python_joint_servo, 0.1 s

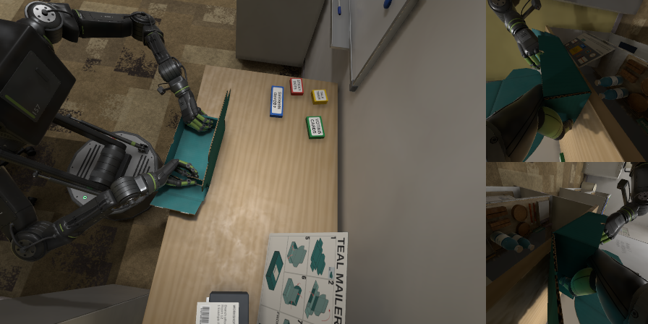R joints 49 39 -48 98 66 -46 -86, 599 -113 838, 87 7 -49, -19 96 -19, 0, tips 16 40 124, 21 53 127, 5 50 123, -11 47 119, -28 49 109. L joints 55 42 -59 103 54 -44 -45, 580 114 823, 73 6 -68, -10 100 -2, 8, tips 11 -35 122, 19 -57 124, 3 -58 122, -13 -59 121, -30 -58 109. Torso joints 293. Base. Camera 792 -352 1689, -5 37 -93, 97 22 4
right.servo_j([0.858, 0.678, -0.838, 1.712, 1.145, -0.810, -1.496])
right.gripper.move(0.000)
right.move_thumb(0.016, 0.040, 0.124)
right.move_index(0.021, 0.053, 0.127)
right.move_middle(0.005, 0.050, 0.123)
right.move_ring(-0.011, 0.047, 0.119)
right.move_little(-0.028, 0.049, 0.109)
left.servo_j([0.956, 0.741, -1.030, 1.791, 0.935, -0.763, -0.789])
left.gripper.move(0.008)
left.move_thumb(0.011, -0.035, 0.122)
left.move_index(0.019, -0.057, 0.124)
left.move_middle(0.003, -0.058, 0.122)
left.move_ring(-0.013, -0.059, 0.121)
left.move_little(-0.030, -0.058, 0.109)
torso.move(0.293)
base.move(0.000, 0.000, 0.000)

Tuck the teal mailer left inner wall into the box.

right.servo_j([0.833, 0.682, -0.850, 1.685, 1.179, -0.772, -1.580])
right.move_thumb(0.021, 0.081, 0.099)
right.move_index(0.018, 0.026, 0.113)
right.move_middle(0.005, 0.044, 0.120)
right.move_ring(-0.011, 0.046, 0.119)
left.servo_j([0.923, 0.741, -1.044, 1.760, 0.910, -0.715, -0.815])
left.gripper.move(0.004)
left.move_thumb(0.014, -0.038, 0.121)
left.move_index(0.018, -0.056, 0.124)
left.move_ring(-0.013, -0.060, 0.121)
torso.move(0.292)
